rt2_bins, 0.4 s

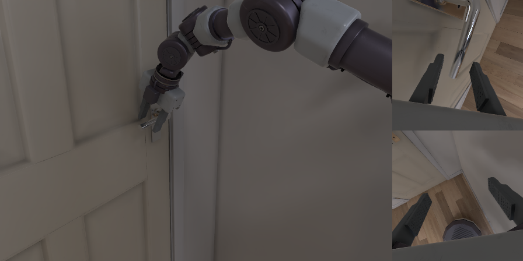R 485 45 1231, 55 33 -77, 51 -86 -1, 104. L 627 639 1022, 38 29 -88, -62 -63 -47, 46. Camera -197 662 1310, 92 -17 -35, -17 -98 1

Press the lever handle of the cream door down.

0 128 128 128 128 128 128 0 136 133 112 127 128 128 254
